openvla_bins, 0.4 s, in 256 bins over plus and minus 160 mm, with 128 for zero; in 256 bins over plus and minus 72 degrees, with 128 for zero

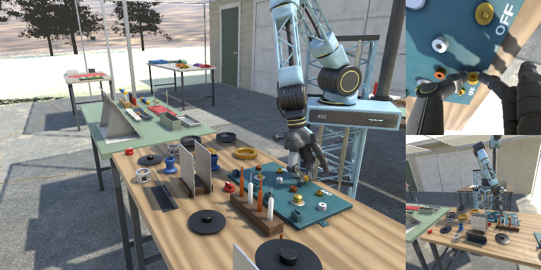R 353 143 955, 19 97 14, 76 -23 61, 19, tips 0 -23 175, 30 102 174, 0 19 177, -30 95 176. Base. Camera 1362, -3 -94 -33

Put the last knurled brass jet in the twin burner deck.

127 128 129 118 131 121 6 128 128 128 128 128 128 128 128 128 128 128 128 128 128 128
